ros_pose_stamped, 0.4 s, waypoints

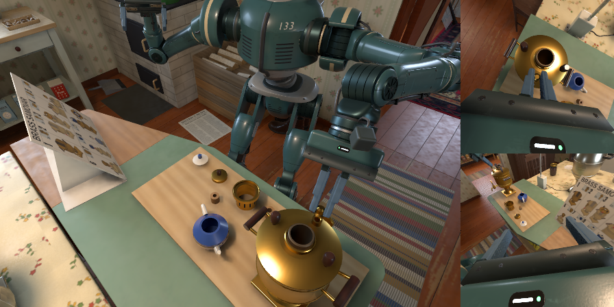R 286 -346 362, 72 52 -46, 63 -77 13, 110. L 634 321 274, 59 -3 -81, -4 -100 0, 13. Base. Camera 930 323 672, -60 -36 -71, -47 88 -4
right_pose: {position: {x: 0.2863, y: -0.3462, z: 0.3624}, orientation: {x: -0.794, y: -0.318, z: -0.504, w: 0.123}}
right_gripper: {position: 0.1100}
left_pose: {position: {x: 0.6345, y: 0.3209, z: 0.2737}, orientation: {x: 0.951, y: -0.019, z: 0.309, w: 0.008}}
left_gripper: {position: 0.0127}
base: {forward: 0.0000, left: 0.0000, turn_left: 0.000}

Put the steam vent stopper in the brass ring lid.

right_pose: {position: {x: 0.2863, y: -0.3463, z: 0.3624}, orientation: {x: -0.794, y: -0.318, z: -0.504, w: 0.123}}
left_pose: {position: {x: 0.6344, y: 0.3207, z: 0.2639}, orientation: {x: 0.951, y: -0.020, z: 0.310, w: 0.004}}
left_gripper: {position: 0.0077}
